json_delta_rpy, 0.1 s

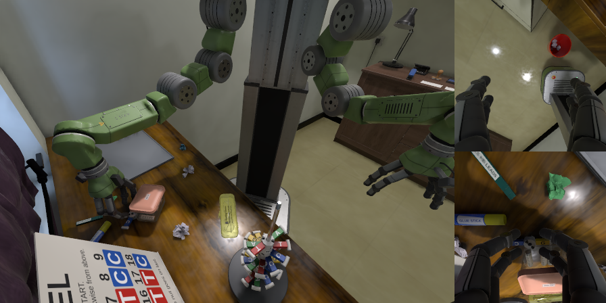R 547 -366 38, -2 20 -98, -100 -8 0, 30, tips 18 -23 146, 18 23 147, -18 23 146, -18 -23 147. L 358 389 156, 0 0 -100, 0 -100 0, 126, tips 18 74 147, 18 -74 147, -18 -74 147, -18 74 147. Base. Camera 840 27 579, -76 -19 -63, -27 96 3

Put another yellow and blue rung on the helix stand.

{"right": {"position": {"x": 0.5, "y": 1.7, "z": -4.8}}}
